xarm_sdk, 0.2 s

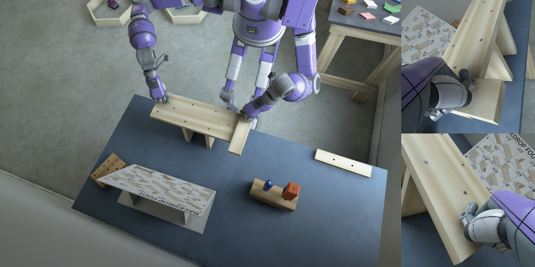R 502 -281 161, 0 -1 -100, 82 58 -1, 0, tips 38 81 84, 21 43 64, 6 40 63, -10 38 59. L 463 130 181, 0 1 -100, -66 75 1, 0, tips 38 -82 86, 21 -43 64, 5 -40 63, -10 -37 59. Base. Camera 1008 196 1194, -36 -22 -91, -37 93 -8
right.set_servo_cartesian([502.0, -281.2, 161.1, -179.5, 0.4, 125.1])
right.set_gripper_position(0)
right.move_thumb(37.6, 80.7, 83.8)
right.move_index(20.7, 42.9, 63.6)
right.move_middle(5.8, 40.2, 62.6)
right.move_ring(-10.1, 37.7, 58.8)
left.set_servo_cartesian([462.7, 130.3, 181.2, 179.6, 0.4, -138.8])
left.set_gripper_position(0)
left.move_thumb(38.0, -82.0, 86.1)
left.move_index(20.5, -43.3, 63.6)
left.move_middle(5.3, -39.8, 63.5)
left.move_ring(-10.1, -37.2, 58.8)
base.move(0.0, 0.0, 0.0)

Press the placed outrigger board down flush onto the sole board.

right.set_servo_cartesian([501.7, -281.3, 161.9, -179.4, 0.4, 125.2])
right.move_thumb(37.1, 82.6, 82.9)
right.move_index(21.0, 41.9, 63.7)
right.move_middle(5.7, 40.5, 62.0)
right.move_ring(-10.1, 37.7, 58.7)
left.set_servo_cartesian([490.6, 129.8, 184.2, 179.3, 0.3, -138.8])
left.move_thumb(39.1, -83.5, 85.7)
left.move_index(21.0, -41.6, 63.6)
left.move_middle(5.4, -40.8, 64.0)
left.move_ring(-10.1, -37.3, 58.7)
